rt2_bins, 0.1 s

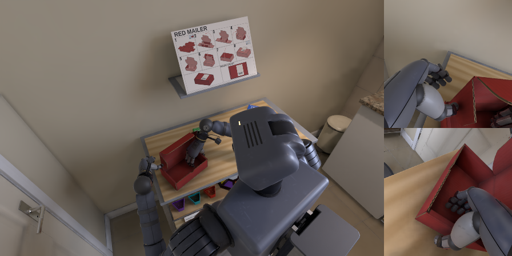R 489 -82 33, 1 -9 -100, -9 99 -9, 60, tips 15 9 125, 21 84 125, 4 84 125, -12 85 122, -28 87 109. L 541 125 139, 24 -75 -62, -95 -30 -1, 43, tips 13 -19 124, 21 -77 125, 4 -78 126, -13 -78 122, -27 -80 109. Base. Camera -89 298 940, 62 -39 -69, -59 -81 -7

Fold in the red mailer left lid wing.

0 128 128 128 128 128 128 97 128 128 128 128 128 128 128 128 128 128 128 128 128 128 128 131 123 128 128 129 124 121 129 129 128 128 128 128 128 128 128 128 128 128 128 128 128 128 128 128
